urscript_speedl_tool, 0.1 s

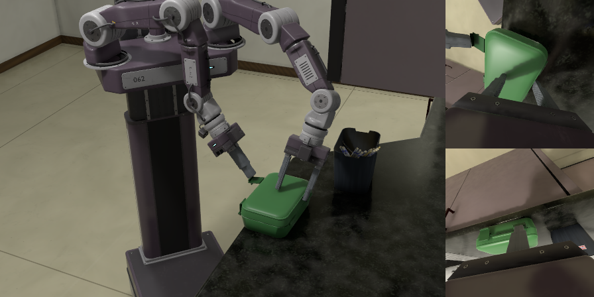R 50 905 1425, 55 77 -33, 51 0 86, 0. L 163 898 1318, -33 91 -23, 89 22 -39, 69. Camera 979, -2 50 87, 100 3 0

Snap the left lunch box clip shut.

speedl(in_tool([0.036, -0.001, 0.065, 0.00, 0.00, 0.00]), a=5) # right
rq_move(248) # right
speedl(in_tool([-0.002, 0.005, 0.003, 0.00, 0.00, 0.00]), a=5) # left
rq_move(96) # left
